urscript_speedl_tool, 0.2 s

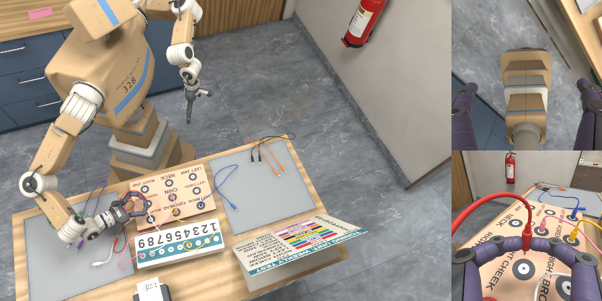R -276 1224 442, 77 23 60, 62 -5 -78, 5, tips 0 -12 129, 0 10 130. L -98 1123 820, 0 100 0, -26 0 -97, 126, tips 0 75 146, 0 -74 147. Base. Camera 1310, 3 88 48, 100 -3 0

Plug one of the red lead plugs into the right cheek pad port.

speedl(in_tool([-0.037, -0.004, 0.013, -0.03, 0.00, 0.16]), a=5) # right
rq_move(255) # right
set_thumb([0.000, 0.000, 0.000]) # right
set_index([0.000, 0.000, 0.000]) # right
speedl(in_tool([0.002, 0.001, 0.001, 0.00, 0.00, 0.00]), a=5) # left
rq_move(0) # left
set_thumb([0.000, 0.000, 0.000]) # left
set_index([0.000, 0.000, 0.000]) # left
set_base([0.000, 0.000, 0.00])
